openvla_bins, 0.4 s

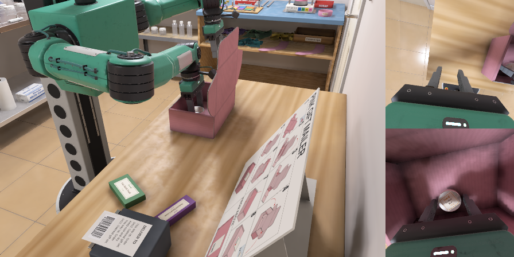R 14 -69 1123, 15 86 49, -38 51 -77, 66. L 100 -313 1274, 16 86 49, -38 51 -78, 40. Base. Camera 567, -3 -84 -54

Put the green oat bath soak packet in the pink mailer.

125 106 114 128 133 132 154 128 128 128 128 128 128 94 128 128 128
